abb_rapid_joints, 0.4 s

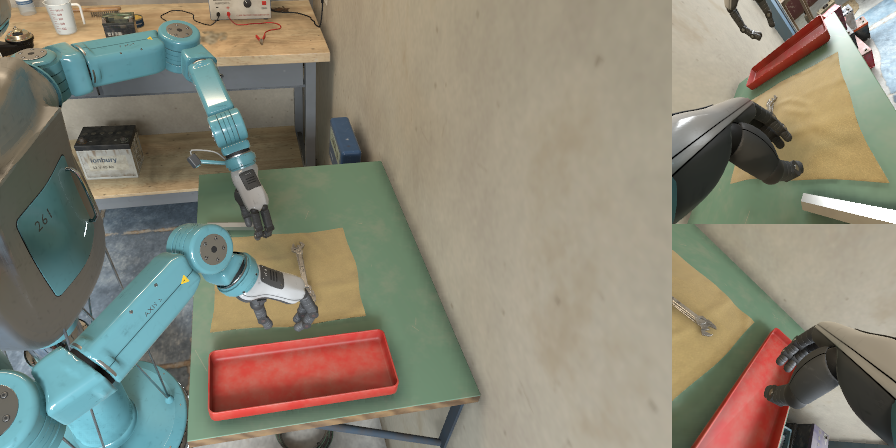R joints 79 45 -70 106 51 -77 51, 553 -193 123, 0 -1 -100, 99 12 0, 33, tips 15 23 124, 21 71 125, 4 71 125. L joints 95 46 -104 111 73 -40 18, 471 110 54, 0 0 -100, -58 81 0, 32, tips 15 -23 124, 21 -70 125, 4 -70 126. Torso joints 333. Base. Camera 606 -689 788, 4 74 -67, 100 -3 3
T_ROB_R: MoveAbsJ [78.6,45.5,-69.9,106.4,51.5,-77.1,51.4], vmax, fine, tool0;
T_ROB_R: g_MoveTo 33.3;
T_ROB_R: Set_thumb [15.3,22.6,124.4];
T_ROB_R: Set_index [21.0,70.8,125.3];
T_ROB_R: Set_middle [4.2,71.0,125.4];
T_ROB_L: MoveAbsJ [94.6,45.9,-104.3,111.1,72.6,-40.4,17.9], vmax, fine, tool0;
T_ROB_L: g_MoveTo 31.8;
T_ROB_L: Set_thumb [15.2,-23.3,124.3];
T_ROB_L: Set_index [21.1,-70.2,125.4];
T_ROB_L: Set_middle [4.0,-70.1,125.7];
Set_torso [332.9];
Set_base [0.0,0.0,0.0];

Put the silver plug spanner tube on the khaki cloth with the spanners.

T_ROB_R: Set_thumb [15.3,22.9,124.9];
T_ROB_R: Set_index [21.0,71.1,125.2];
T_ROB_R: Set_middle [4.2,70.9,125.3];
T_ROB_L: MoveAbsJ [95.0,49.4,-104.8,111.8,84.0,-39.0,-0.9], vmax, fine, tool0;
T_ROB_L: g_MoveTo 32.0;
T_ROB_L: Set_thumb [15.0,-22.8,124.2];
T_ROB_L: Set_index [21.1,-70.5,125.4];
T_ROB_L: Set_middle [4.1,-70.0,125.8];
Set_base [-0.3,0.0,0.0];
